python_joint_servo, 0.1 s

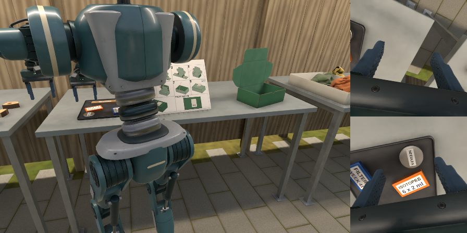R joints 68 -3 -79 73 66 -94 90, 444 89 110, 0 1 -100, 29 96 1, 78. L joints 85 58 -93 108 85 -84 41, 437 268 158, 0 0 -100, 15 99 0, 74. Torso joints 420. Base. Camera -642 241 475, 77 -48 -42, -53 -85 1
right.servo_j([1.193, -0.052, -1.384, 1.267, 1.153, -1.638, 1.565])
right.gripper.move(0.078)
left.servo_j([1.486, 1.018, -1.623, 1.878, 1.490, -1.468, 0.712])
left.gripper.move(0.074)
torso.move(0.420)
base.move(0.000, 0.000, 0.000)

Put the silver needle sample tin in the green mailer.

right.servo_j([1.194, -0.052, -1.389, 1.274, 1.146, -1.638, 1.573])
